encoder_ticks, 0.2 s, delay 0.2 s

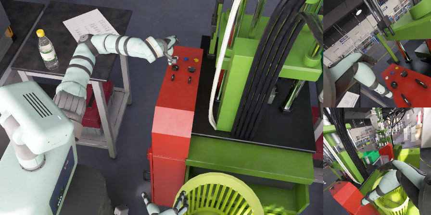R joints 69 44 -7 123 -129 97 -118, 424 -44 1241, -18 87 -47, 98 18 -4, 81, tips 13 -10 103, 18 89 104, 3 90 105. L joints -22 85 50 120 88 -130 135, 356 601 1103, 22 26 -94, -16 -94 -30, 81, tips 12 10 103, 18 -88 105, 3 -89 105. Torso joints 227. Camera 470 -361 2054, -10 58 -81, 98 17 0
2831,2553,1969,3448,581,3147,705,81,13,-10,103,18,89,104,3,90,105,1793,3017,2621,3413,3050,575,3579,81,12,10,103,18,-88,105,3,-89,105,227

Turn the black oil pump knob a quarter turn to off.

done
